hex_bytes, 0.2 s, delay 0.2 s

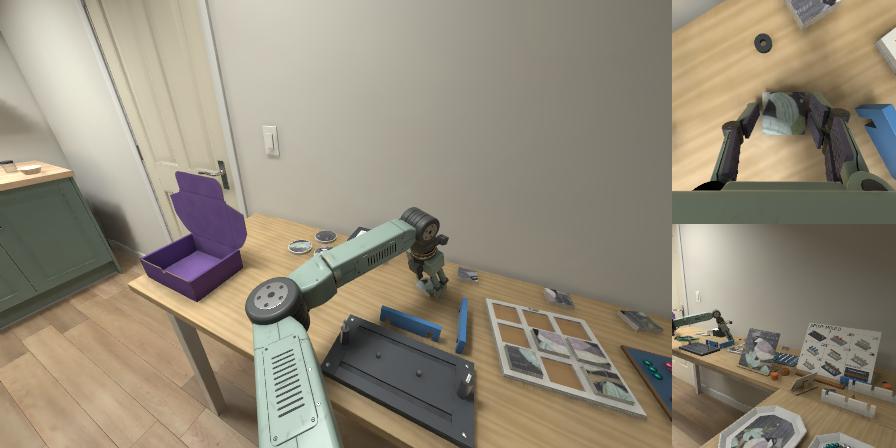R 279 498 562, 34 91 23, 54 1 -84, 63. Base. Camera 527, 0 47 88, 100 0 0

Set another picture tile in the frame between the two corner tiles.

8008008008008008009D5800800800
